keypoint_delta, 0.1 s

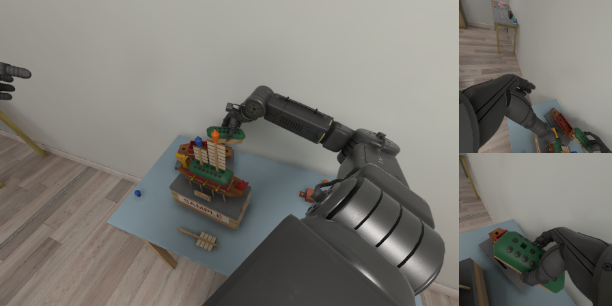R -10 464 530, -38 90 -21, -20 14 97, 55, tips 12 7 104, 20 74 105, 6 74 105, -8 35 47, -18 34 43. L -315 126 265, 53 58 61, 84 -33 -42, 81, tips 13 10 103, 18 -89 104, 3 -90 105, -11 -90 102, -24 -88 86. Base. Head -42 47. Camera 668, 0 74 68, 100 0 0

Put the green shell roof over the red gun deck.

R432509510495513541522502515t501512499i500494500m500494500r500500500l500500500 L500500500500500500500500500 B500500500
